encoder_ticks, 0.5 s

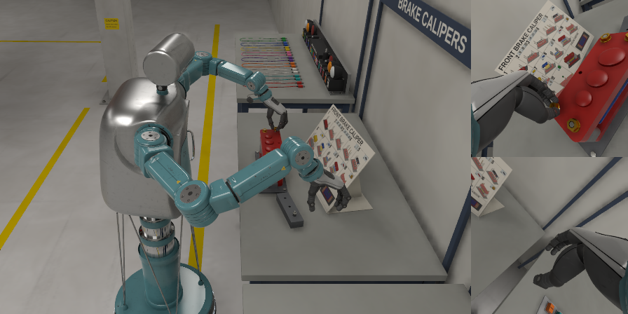R joints 92 62 -60 86 78 -78 11, 578 -392 318, 0 0 -100, 98 17 0, 59, tips 15 10 125, 24 84 125, 6 84 125. L joints 97 78 -95 113 73 -49 24, 496 347 173, 1 -1 -100, -96 29 -1, 9, tips 15 -32 124, 24 -55 126, 6 -58 125. Torso joints 301. Base. Camera 332 -1353 1074, -1 85 -53, 100 2 1
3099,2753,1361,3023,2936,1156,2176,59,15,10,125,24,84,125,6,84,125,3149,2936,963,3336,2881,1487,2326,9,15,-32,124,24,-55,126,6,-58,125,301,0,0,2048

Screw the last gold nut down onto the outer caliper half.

3099,2753,1361,3023,2936,1156,2176,59,15,10,125,24,84,125,7,84,125,3148,2942,964,3344,2877,1487,2330,0,15,-44,120,23,-49,124,6,-52,122,301,0,0,2048
